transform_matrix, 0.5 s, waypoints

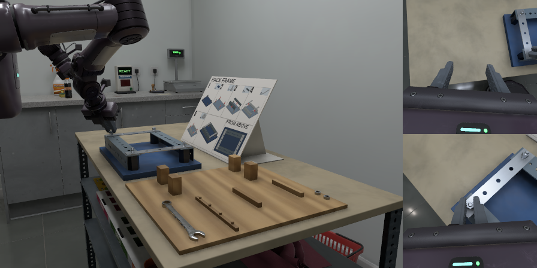R 404 197 90, 41 51 -76, 78 -63 0, 12. L 358 433 217, 56 -11 -82, -20 -98 0, 60. Base. Camera 169 -979 309, 44 87 -20, 89 -45 -1
right matrix: 0.479 0.775 0.412 0.404 0.585 -0.632 0.509 0.197 0.655 -0.003 -0.756 0.090; gripper: 0.012
left matrix: 0.804 -0.198 0.561 0.358 -0.162 -0.980 -0.113 0.433 0.572 0.000 -0.820 0.217; gripper: 0.060
base: 0.000 0.000 0.000

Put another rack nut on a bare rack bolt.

right matrix: 0.484 0.769 0.418 0.404 0.577 -0.640 0.508 0.197 0.658 -0.004 -0.753 0.089; gripper: 0.024
left matrix: 0.804 -0.200 0.561 0.358 -0.164 -0.980 -0.114 0.432 0.572 -0.001 -0.820 0.218
base: 0.000 0.001 0.000
